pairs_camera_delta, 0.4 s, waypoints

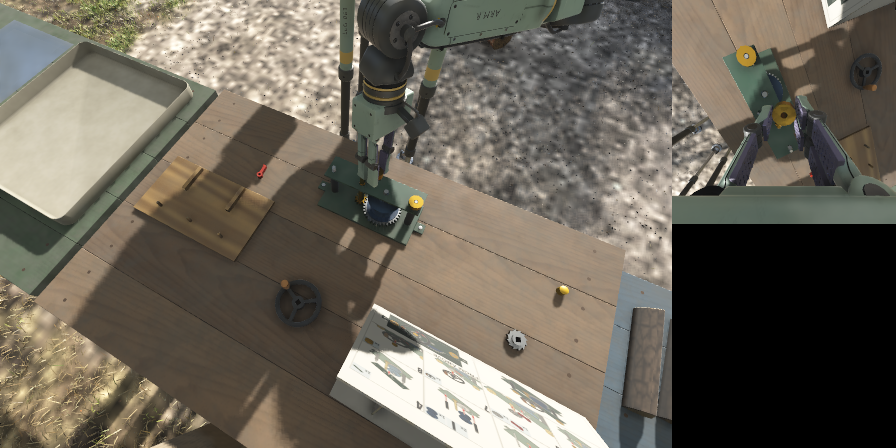R 75 -104 592, 2 62 78, -77 51 -39, 28. Base. Camera 1496, -2 -41 -91

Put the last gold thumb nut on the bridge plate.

position x=-85 y=-43 z=+40 rotation rx=+12.1 ry=-12.7 rz=-20.2 grip=-27 | base forward=+0 left=+0 turn_left=+0.0
